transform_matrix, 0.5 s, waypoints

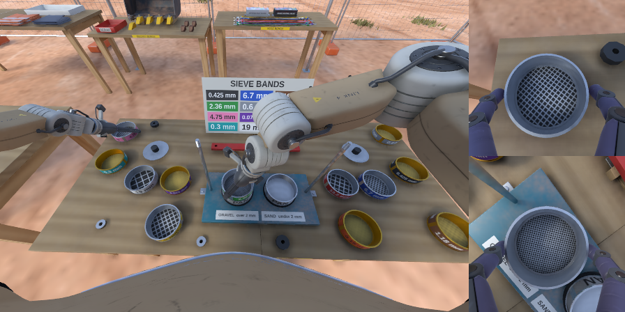R 332 -6 77, 18 21 -96, 77 -64 0, 101, tips 0 -60 146, 0 58 147. L 614 525 30, 64 0 -77, -1 -100 0, 115, tips 0 66 146, 0 -65 147. Base. Camera 99 4 544, 59 1 -80, 2 -100 0
right matrix: 0.617 0.766 0.179 0.332 0.738 -0.642 0.208 -0.006 0.274 0.004 -0.962 0.077; gripper: 0.101; thumb: 0.000 -0.060 0.146; index: 0.000 0.058 0.147
left matrix: 0.767 -0.005 0.641 0.614 -0.005 -1.000 -0.002 0.525 0.641 -0.002 -0.768 0.030; gripper: 0.115; thumb: 0.000 0.066 0.146; index: 0.000 -0.065 0.147
base: 0.000 0.000 0.000

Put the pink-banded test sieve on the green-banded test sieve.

right matrix: 0.623 0.761 0.180 0.332 0.733 -0.649 0.205 -0.006 0.273 0.004 -0.962 0.078; gripper: 0.122; thumb: 0.000 -0.069 0.146; index: 0.000 0.069 0.147
left matrix: 0.768 -0.013 0.640 0.614 -0.010 -1.000 -0.008 0.526 0.641 -0.001 -0.768 0.030; gripper: 0.103; thumb: 0.000 0.060 0.146; index: 0.000 -0.060 0.147
